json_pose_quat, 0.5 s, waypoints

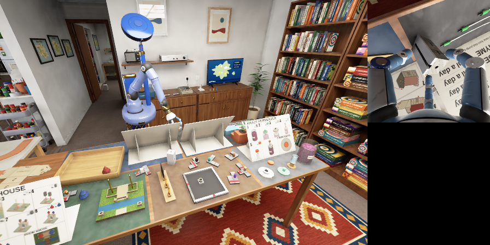R 404 337 95, 36 34 -87, 63 60 49, 78, tips 0 -47 147, 40 24 147, -40 24 147. Base. Camera 1598 16 801, -84 28 -47, 32 95 -2
{"arm": {"position": [0.404, 0.337, 0.095], "rotation": [0.100, 0.379, 0.890, 0.235], "gripper": 0.078, "thumb": [0.000, -0.047, 0.147], "index": [0.040, 0.024, 0.147], "middle": [-0.040, 0.024, 0.147]}, "base": [0.000, 0.000, 0.000]}

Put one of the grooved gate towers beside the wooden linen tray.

{"arm": {"position": [0.409, 0.342, 0.082], "rotation": [0.099, 0.379, 0.889, 0.237], "index": [0.041, 0.024, 0.147], "middle": [-0.041, 0.023, 0.147]}}
